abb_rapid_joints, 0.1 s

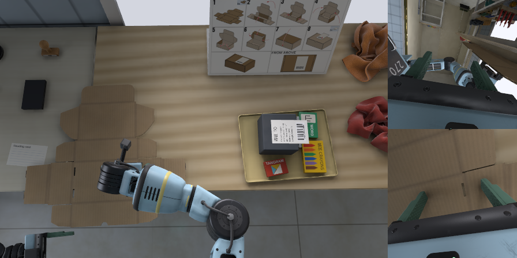R joints 108 12 -86 87 62 -86 73, 564 -2 17, 27 1 -96, 3 -100 0, 110. L joints 39 75 -53 123 163 -36 57, 315 167 15, 10 -99 -13, 99 10 -1, 80. Torso joints 343. Base. Camera 412 -213 1023, 27 0 -96, -1 -100 0
T_ROB_R: MoveAbsJ [108.3,12.0,-86.2,86.9,62.0,-85.7,73.4], vmax, fine, tool0;
T_ROB_R: g_MoveTo 109.7;
T_ROB_L: MoveAbsJ [39.5,75.1,-52.6,123.4,163.0,-36.5,57.5], vmax, fine, tool0;
T_ROB_L: g_MoveTo 80.0;
Set_torso [343.3];
Set_base [0.0,0.0,0.0];

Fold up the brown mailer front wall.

T_ROB_R: MoveAbsJ [107.4,11.8,-86.8,86.0,61.6,-84.7,73.1], vmax, fine, tool0;
T_ROB_L: MoveAbsJ [31.4,67.7,-46.3,116.7,160.3,-42.0,55.2], vmax, fine, tool0;
Set_torso [341.9];
